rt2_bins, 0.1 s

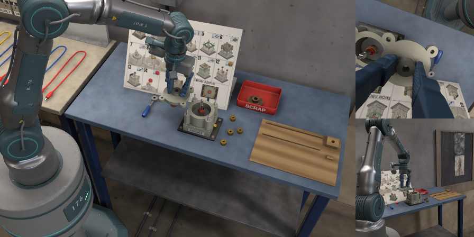R 376 359 159, -9 0 -100, -100 1 9, 31. Base. Camera 730 -508 1055, -24 62 -75, 94 35 -1

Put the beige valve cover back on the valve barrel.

0 146 130 131 128 128 128 198 128 128 128
